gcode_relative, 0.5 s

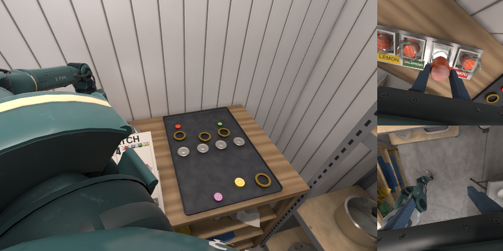R 113 -427 437, 0 0 -100, -34 -94 0, 110. L 165 740 156, -1 0 -100, 100 -7 -1, 40. Base. Head 50 42. Camera 83 64 634, 48 57 -67, 77 -64 0

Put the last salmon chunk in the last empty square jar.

T2 G91 G1 X0.8 Y-0.8 Z-36.2 A0.0 B0.0 C0.0 S37.5
